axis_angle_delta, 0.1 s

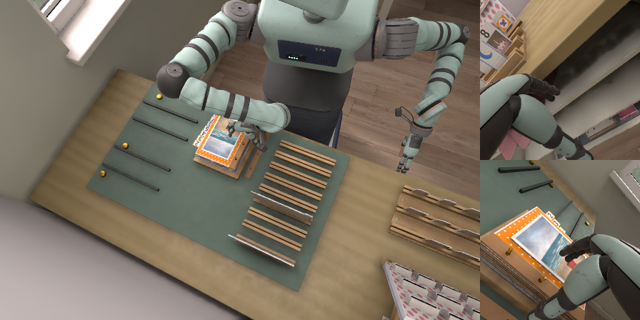R 405 -147 861, 6 -3 -100, -18 -98 2, 81, tips 13 -9 104, 18 87 104, 3 88 105. L 287 384 720, -1 0 -100, -100 0 1, 81, tips 13 10 103, 18 -89 104, 3 -90 105. Base. Camera 833 64 1832, -33 -19 -92, -27 96 -10

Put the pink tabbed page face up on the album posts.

right position: 1.0 0.8 0.7; rotation: -0.02 0.02 1.00 3.0; gripper: 5.8; thumb: 0.0 1.5 0.1; index: 0.0 -1.5 0.1; middle: 0.0 -1.3 0.0
left position: 0.0 0.0 0.0
base: 0.0 0.0 0.0
